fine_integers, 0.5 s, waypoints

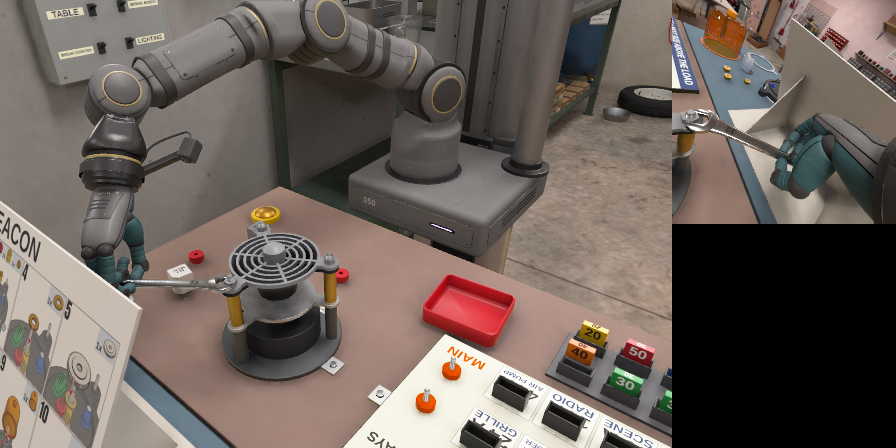R 671 -4 129, -2 19 -98, 87 48 8, 0, tips 12 28 90, 16 46 91, 5 27 69. Base. Camera 852 441 470, -65 -55 -52, -64 77 -2
67097,-353,12909,-15241,-26122,-2355,0,1205,2798,8971,1599,4553,9095,470,2748,6882,0,0,0

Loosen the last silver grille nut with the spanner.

68395,-1162,13401,-15244,-26121,-2362,31,1798,4942,7735,1987,2777,7634,468,2765,6911,-9,-7,-3
